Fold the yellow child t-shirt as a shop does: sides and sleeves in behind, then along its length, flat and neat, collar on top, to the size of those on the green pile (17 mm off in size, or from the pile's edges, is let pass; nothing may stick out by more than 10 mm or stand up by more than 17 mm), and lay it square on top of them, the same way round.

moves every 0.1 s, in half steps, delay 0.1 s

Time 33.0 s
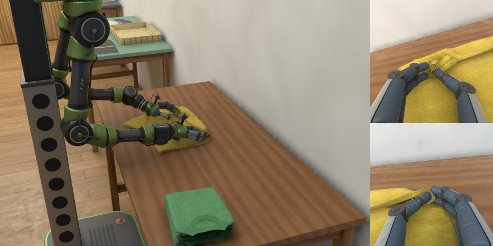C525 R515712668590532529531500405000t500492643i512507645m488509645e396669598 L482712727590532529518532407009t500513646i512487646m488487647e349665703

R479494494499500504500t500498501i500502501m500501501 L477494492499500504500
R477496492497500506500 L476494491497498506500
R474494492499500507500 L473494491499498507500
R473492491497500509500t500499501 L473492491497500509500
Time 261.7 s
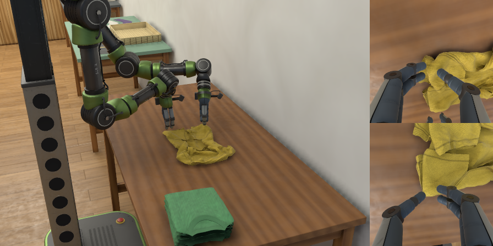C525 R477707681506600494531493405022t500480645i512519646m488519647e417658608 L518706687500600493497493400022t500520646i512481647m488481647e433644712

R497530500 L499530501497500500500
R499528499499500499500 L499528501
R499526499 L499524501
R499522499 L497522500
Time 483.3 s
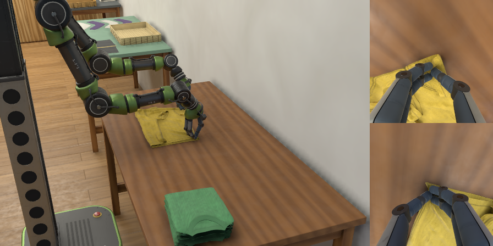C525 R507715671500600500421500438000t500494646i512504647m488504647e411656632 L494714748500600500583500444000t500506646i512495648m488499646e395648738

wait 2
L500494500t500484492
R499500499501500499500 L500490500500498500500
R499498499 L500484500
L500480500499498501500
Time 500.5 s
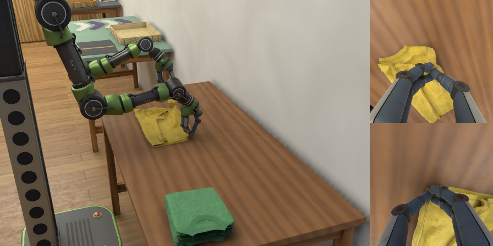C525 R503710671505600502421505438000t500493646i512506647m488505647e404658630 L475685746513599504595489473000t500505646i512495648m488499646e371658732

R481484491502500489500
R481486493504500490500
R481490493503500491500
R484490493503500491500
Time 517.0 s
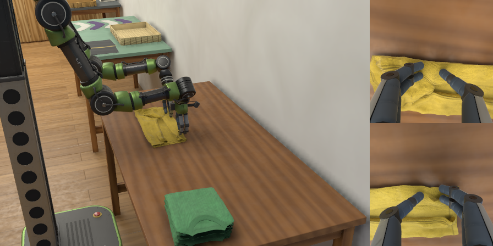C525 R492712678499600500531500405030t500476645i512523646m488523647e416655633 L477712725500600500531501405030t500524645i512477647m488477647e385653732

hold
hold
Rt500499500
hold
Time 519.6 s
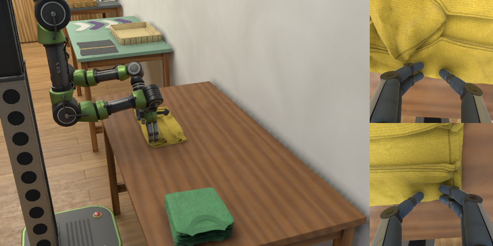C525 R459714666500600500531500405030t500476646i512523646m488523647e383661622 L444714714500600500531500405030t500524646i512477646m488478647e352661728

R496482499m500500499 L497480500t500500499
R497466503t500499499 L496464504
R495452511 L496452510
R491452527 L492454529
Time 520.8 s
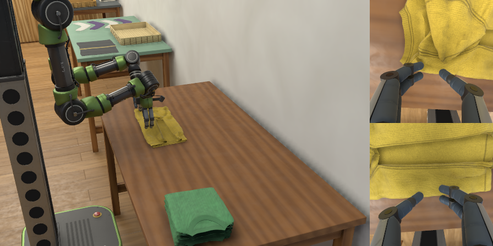C525 R452708689499600499531499405030t500475645i512523646m488523646e387661624 L438708738500600500531499405030t500524645i512477647m488477647e351661728

R492532512 L489532514
R490530502 L487530502
R490530496 L484530496
R490524496 L486524495
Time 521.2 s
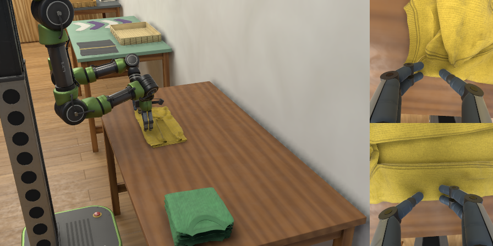C525 R451712690499600500531500405030t500475645i512523646m488523646e387661624 L437713739500600500531500405030t500524645i512477647m488477647e350661728

hold
R496506499t500506499i500495499m500495499
Rt500512497i500491498m500491498 Lt500500501
Rt500514495i500489497m500489497 L499502499
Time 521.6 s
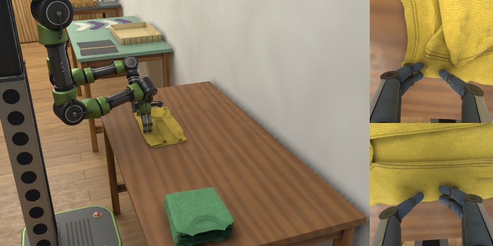C525 R451715690500600500531500405027t500478644i512522646m488521646e386661624 L436715739500600500531500405030t500524645i512477646m488477647e349661727

Rt500509497i500492498m500492498
Rt500503500i500496500m500497500
Rt500498502i500500501m500501501 Lt500501500
Rt500497503i500502502m500502502 Li500501500
Rt500497502
Ri500501501
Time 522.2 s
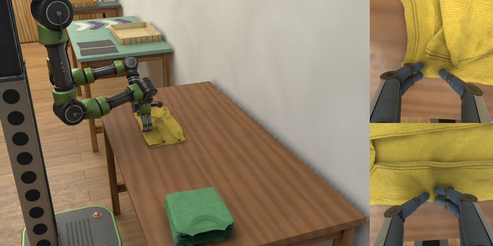C525 R451715690500600500531500405011t500486644i512514645m488514645e386661623 L436715739500600500531500405030t500524645i512477646m488477647e349661727

Rt500498501
Rt500498501m500501501 Li500500501
R499494499t500497501i500501501m500502501 L499494499
R499476499 L499474499
R501460496 L500454497
R507446490 L504438498
R519448477t500496501i500504501m500505501 L511440497i500500499
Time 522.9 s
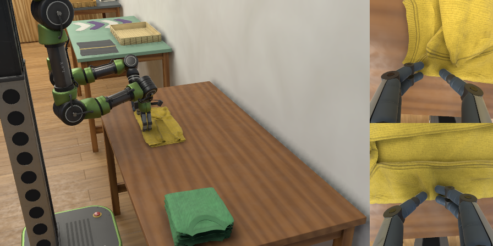C525 R451712690500600500531500405015t500483645i512515646m488515646e386661623 L436712739500600500531500405030t500524646i512477647m488477647e349661727

R534460458t500493501i500508501m500508501 L525454496
R549474439i500507500 L537472493
R563488422i500505500 L548486493
R570496414 L552496491
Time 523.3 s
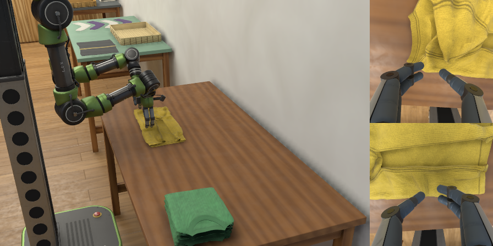C525 R457705683500600500531500405028t500477646i512521647m488522647e388660624 L440704738500600500531500405030t500524646i512477646m488477647e354660729

R568506416 L552504491
R557518428 L542520493
R539538446 L530542495
R523550467 L517556497
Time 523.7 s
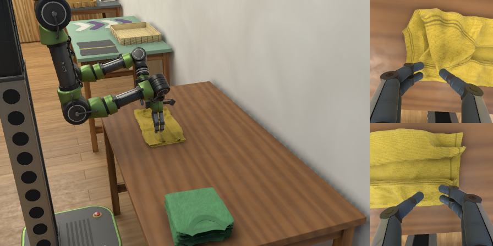C525 R467706670499600500531501405030t500476646i512523647m488523647e392660625 L448705737500600500531500405030t500524646i512477646m488477647e361660731

R509550484 L507556498
R503534494 L501538499
R499506499 L499510499
R499474499 L499478499
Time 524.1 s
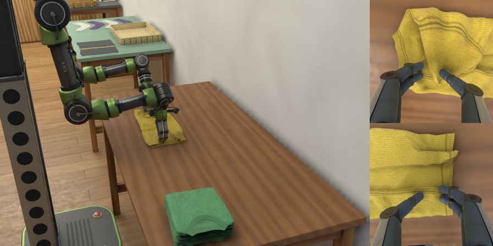C525 R470714667499600500531500405030t500476646i512523647m488523647e393660625 L450713737500600500531500405030t500524646i512477646m488477647e361660731

R497446494 L501448499
R497426486 L505428494
R498418476 L511418488
R496428475 L512428487
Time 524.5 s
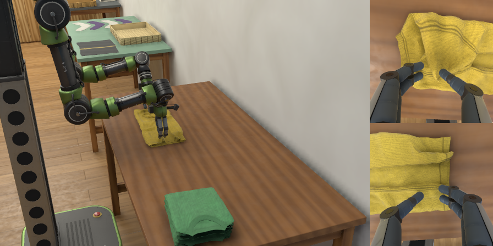C525 R470707666500600500531500405030t500476646i512523647m488523647e393660625 L450707737500600500531500405030t500524646i512477646m488477647e362660731

R498452482
L504478496
hold
hold
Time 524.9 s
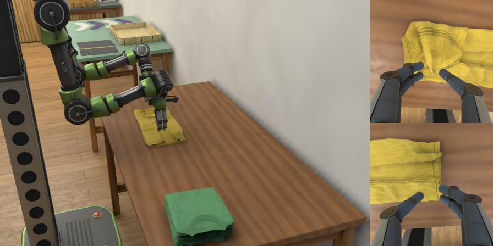C525 R469698663500600500531500405030t500476646i512523647m488523647e393660625 L452698735500600500531500405030t500524646i512477646m488477647e364659731

L497498500
Rt500501500m500498500 L499498499t500498500i500502500m500502500
R494500497t500505499i500497499m500495499 L508498488t500496499m500503499
R491500495501502499500t500502500i500498500m500498500 L520496475t500498500m500502500
R488502492 L533496462t500495499i500503500m500504499
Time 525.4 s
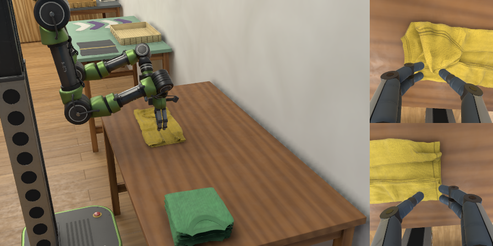C525 R469698663500600500531500405026t500478645i512522646m488521647e393660625 L453698734500600500531500405027t500522645i512478646m488478646e366659731

R487502490m500501500 L540494455t500501500i500500501m500501500
R487502490 L547494448t500501500
R486502489 L551494440i500499500m500499500
R483504489 L555494433
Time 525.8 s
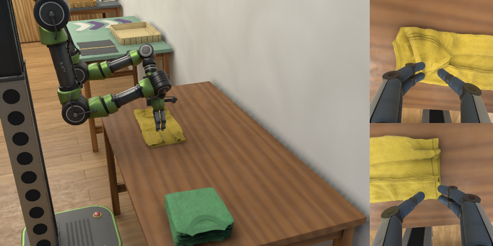C525 R467698662500600500530500405026t500478646i512521647m488521647e390660624 L460697727500600500531500405025t500522645i512479647m488480646e372658731

R483504489 L557494428
R483506489 L560494419
R484506488 L562496410
R484508488499500499500 L562498402
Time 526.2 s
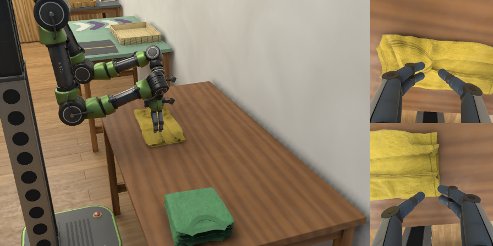C525 R465699660500600500530500405026t500478646i512521647m488521647e387661623 L469697715500600500531501405026t500522645i512479646m488479646e380655728

R486508489 L563500395
R487508490500498497500 L559502391
R488510492 L557504389
R490512493 L552508392
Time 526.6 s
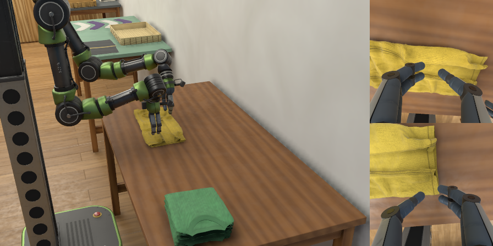C525 R463701658501600500531500405026t500478646i512521647m488521647e385661623 L480697698500600501531501405026t500522645i512479646m488479646e391651723

R491512495501500499500 L546510398
R493512496 L540512408
R494510497 L532514420497500500500
R496510499 L525516433
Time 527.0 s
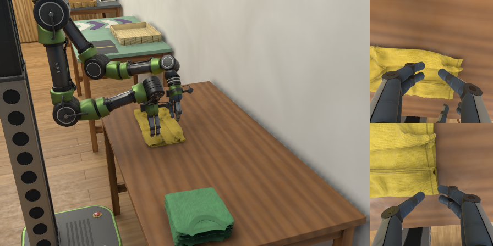C525 R462703657502600501531500405026t500478646i512521647m488521647e383661622 L487699684500600501531501405026t500522645i512479646m488479646e397647718

R496508499 L520518444
R497508500 L514518453499500501500
R497508500 L512518461
R497508500 L509516467499500501500
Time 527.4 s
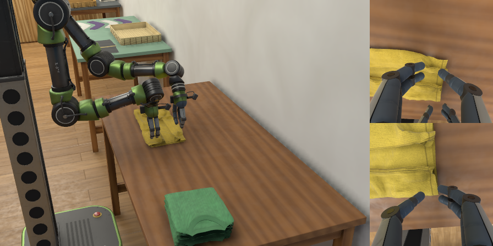C525 R462705657502600501531500405026t500478646i512521647m488521647e382661622 L492702673499600500531500405026t500522645i512479646m488479646e404642712

R497506500 L505516474499500501500
R497506500 L504514479499500501500
L502512483499500501500
R499502501 L501508487499500501500
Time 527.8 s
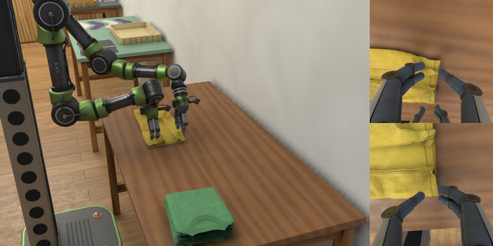C525 R462706657502600501531500405026t500478646i512521647m488521647e382661622 L493705668497600499531500405026t500522645i512479646m488479646e407639710

hold
R499500501
hold
hold
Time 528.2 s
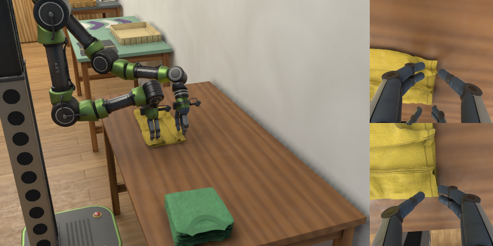C525 R462706657502600501531500405026t500478646i512521647m488521647e382661622 L493706667497600499531500405026t500522645i512479646m488479646e408639710

hold
hold
L497498503
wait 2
R497502500 L496502502501500501500
R497506500 L496508502504500501500
R496512499 L493512502
R496516499503500500500 L493516502507500501500
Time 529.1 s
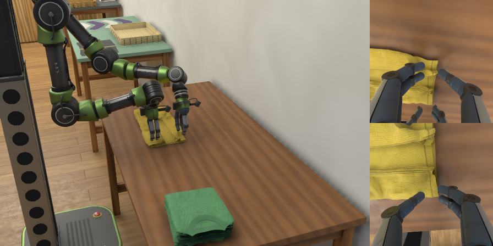C525 R462707657502600501531500405026t500478646i512521647m488521647e382661622 L493707667496600500531501405026t500522645i512479646m488479646e408638709

R496518499 L493520502
R496520499504500501500 L493522502506500503500
R496522499 L494522500506500503500
R497522500 L496520502
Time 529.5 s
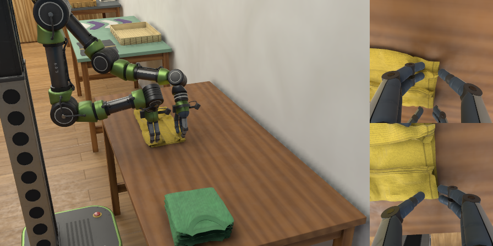C525 R461710656501600502531502405026t500478646i512521647m488521647e381661622 L492710667495600503531504405026t500522645i512479646m488479646e408638709

R497520500 L496520502504500501500
R497518500 L496518502503500500500
R497516500 L496516502503500500500
R497512500 L497512500
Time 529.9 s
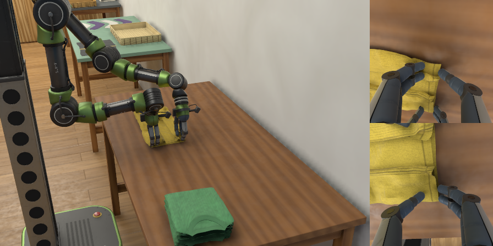C525 R461714656501600503531503405026t500478646i512521647m488521647e381661622 L492714667494600506531507405026t500522645i512479646m488479646e410636707

R499508501
hold
hold
R497502500500500500500 Lm500499501
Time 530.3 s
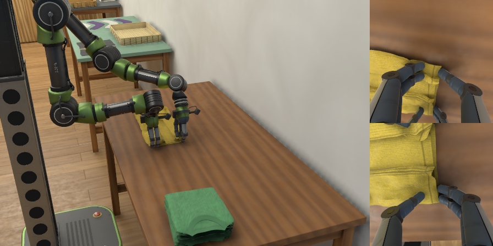C525 R461715656501600503531503405025t500479645i512521647m488521647e381660622 L492715667494600506531508405026t500522645i512479646m488479646e410636707

Rt500499500
hold
R499502501500500500500t500501500i500498500m500498500 Lt500499500i500501500m500501500
R497502503t500504500i500495500m500495500 L496500504t500496500i500505500m500505500
R496500507 L496500507
R495500509t500504501i500495500m500495500 L495500509t500496500i500505500
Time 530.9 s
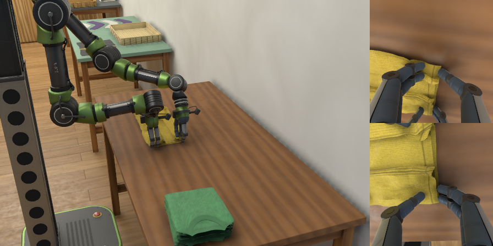C525 R461715656501600504531503405023t500479645i512519647m488520647e381660622 L492715667494600506531508405024t500521645i512480646m488480646e410636707

R495500509t500504501i500495500m500495500 L496500510t500496500i500505500m500505500
R495502509t500504501i500495500m500495500 L496500510t500496500i500505500m500505500
R495502509t500505500i500495500m500494500 L495500511t500496500i500505500
R495502509t500505500i500494500m500494500 L493500510t500496500i500505500m500505500
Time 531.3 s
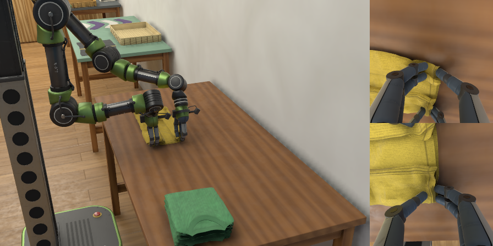C525 R461715658501600504531503405012t500485646i512514647m488514647e381660622 L491715669494600506531508405013t500516645i512486647m488486646e409637708

R495502509t500505500i500494500m500494500 L493502510t500495500i500505500m500505500
R496502507t500505500i500494499m500493499 L496500507t500495500i500505500
Rt500505500i500493499m500492499 L497500506t500495500i500505500m500504500
R496502504t500501500i500493499m500492499 Lt500495500i500505500m500504501
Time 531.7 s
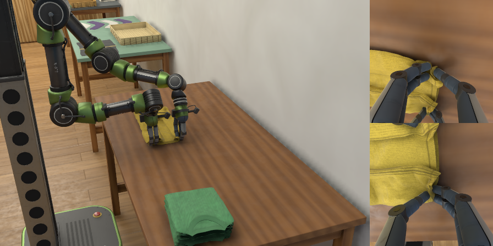C525 R460715659501600504531503405004t500489646i512509647m488511648e381660622 L491715670494600506531508405004t500512646i512491647m488490646e409638709

Rm500496498 Lt500495500i500505500
Rt500500499i500492499m500497498 Lt500494499i500506499m500505500
Rt500506498i500495498m500492497 L497502503t500498499i500506499m500506499
Rt500512495i500491495m500488495 Lt500496498i500504498m500503499
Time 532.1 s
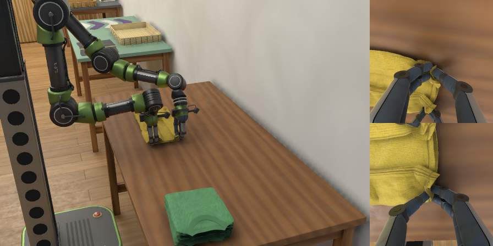C525 R460715659501600504531503405002t500489646i512506648m488508648e381660622 L491715670494600506531508405000t500510647i512494648m488492647e409638709

Rt500518492i500487493m500484494 Lt500489495i500508496m500507497
Rt500517492i500487493m500487494 Lt500483492i500512494m500511495
Rm500487494 Lt500481491i500514493m500513494
hold
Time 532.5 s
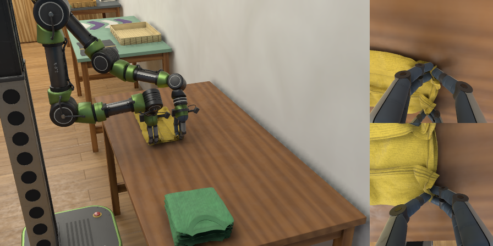C525 R460715659501600504531503405000t500491645i512505647m488505647e381660622 L491715670494600506531508405000t500508645i512495647m488495646e408638709

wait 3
R499498501 L497498503
R497494503499498499500 L497492503499500499500
R497488503 L497488506
R495484506497500497500 L497484506496500499500
R495480506497500497500 L496480507494500497500
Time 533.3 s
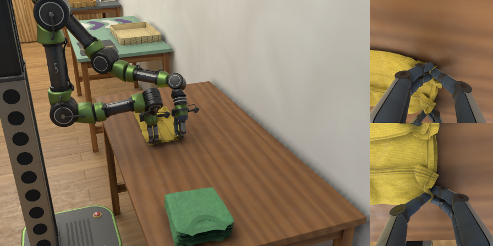C525 R460714660501600503531503405000t500492645i512505647m488504647e381661622 L491714671494600505531507405000t500507645i512496647m488495646e407639710

R495478509497500497500 L497476509494500497500
R493474510496500496500 L498474511493500496500
R492472514494500497500 L498470514491500497500
R491468519493500496500 L493468519490500496500
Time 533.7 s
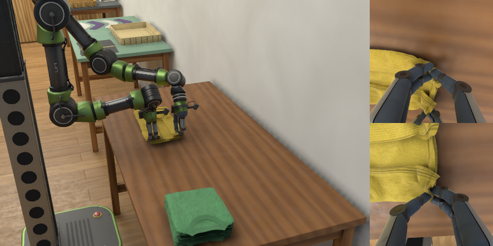C525 R460710661503600501531500405000t500492645i512505647m488504647e380660621 L491710672496600502531503405000t500507645i512496647m488495646e405641712

R489464523491500495500 L492464523489500495500
R490460529490500493500 L491462527487500493500
R487460532489500495500 L491460533487500493500
R486460536489500495500 L491458536487500493500
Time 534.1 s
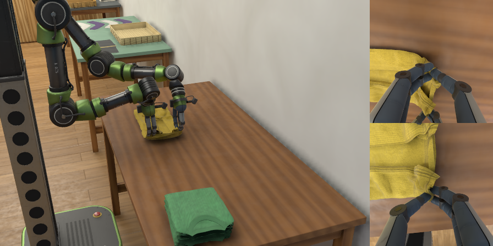C525 R458705664506600496531494405000t500492645i512505647m488504647e380660621 L490705675499600495531496405000t500507645i512496647m488495646e400645716

R487460537489500495500 L490458537486500495500
R487462537489500495500 L488462539486500495500
R487462537490500493500 L488464539487500493500
R487466537491500495500 L488468539487500493500
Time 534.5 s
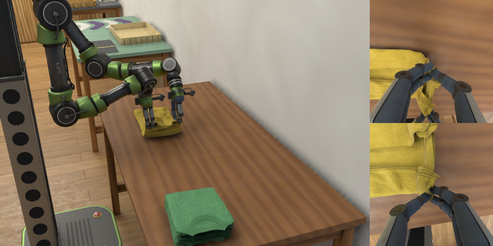C525 R457699669508599490531488406000t500492645i512505647m488504647e381661621 L489699680502599489531489406000t500507645i512496647m488495646e397647719

R488468536493500496500 L488470536489500495500
R488474533493500496500 L490472531490500496500
R488476530 L491474530490500496500
R489478526494498497500 L491478527493500496500
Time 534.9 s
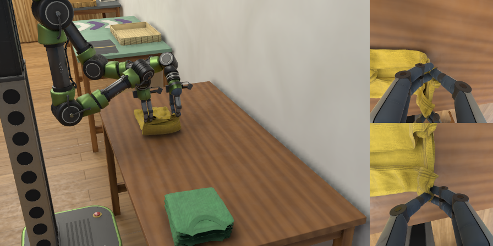C525 R455694675511598485530483406000t500492645i512505647m488504647e384661622 L487694686505598482530481407000t500507645i512496647m488495646e394650722

R491482522 L492482523493500496500
R493488516 L493488516
R495492509499500499500
R497496503
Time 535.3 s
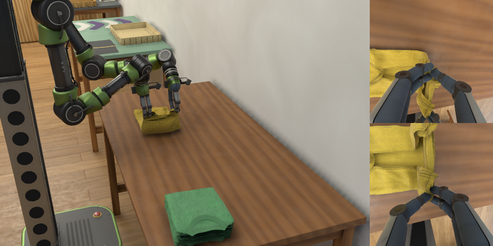C525 R454691679513598483531480407000t500492645i512505647m488504647e386661624 L486691690507597478530477407000t500506645i512496647m488495646e391651725

hold
hold
hold
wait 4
B500503500
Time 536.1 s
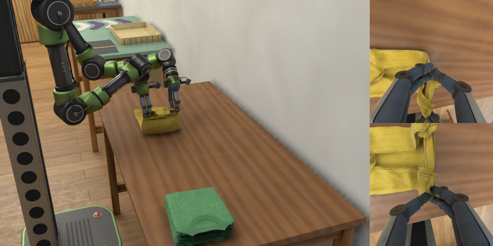C525 R454691679513598483531479407000t500492645i512505647m488504647e386661624 L486691690507597478530476408000t500506645i512496647m488495646e391651725

B500514500
L499498501 B500530500
B500544500
B500553500
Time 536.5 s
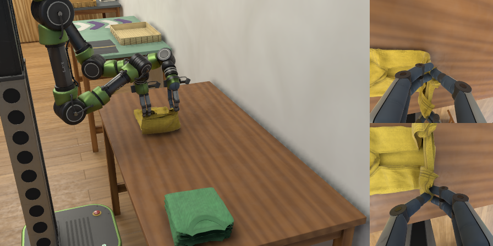C525 R453691683513598483531480407000t500492645i512505647m488504647e384661629 L485691694507597478530477407000t500506645i512496647m488495646e389651730

B500555501
B500551501
B500539500
B500523499
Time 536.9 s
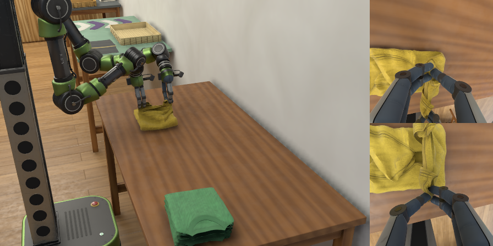C525 R445691707513597482531479407000t500492645i512505647m488504647e377661650 L477691718508597477530476408000t500506645i512496647m488495646e382651751

hold
hold
hold
hold
